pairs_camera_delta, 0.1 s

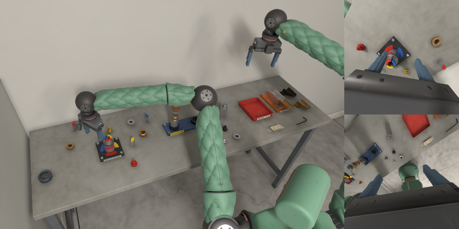R 415 -240 1198, -7 73 69, 100 3 6, 110. L -372 97 1212, -6 73 69, -84 -41 36, 74. Base. Camera 1078, 7 -72 -69

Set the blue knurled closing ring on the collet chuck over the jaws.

R: position x=-1 y=+0 z=+0 | L: position x=-51 y=+20 z=-31 rotation rx=+0.3 ry=-3.1 rz=-2.5 | base forward=+0 left=+0 turn_left=+0.0
